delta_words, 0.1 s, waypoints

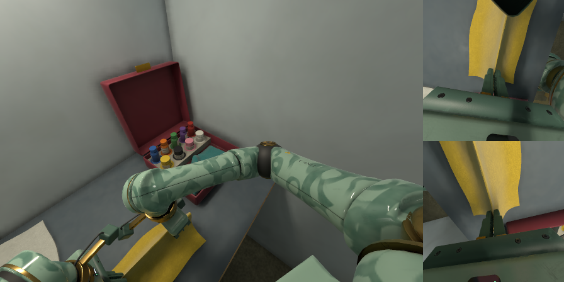R -100 481 188, 8 99 10, -76 0 65, 4. L -210 480 64, 15 97 18, 75 0 -66, 4. Camera 564, 0 66 75, 100 0 0

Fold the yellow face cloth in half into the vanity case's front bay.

R left 1 up 19 away 8 tipaway 0 close 3 L left 2 up 18 away 7 tipaway 0 close 3
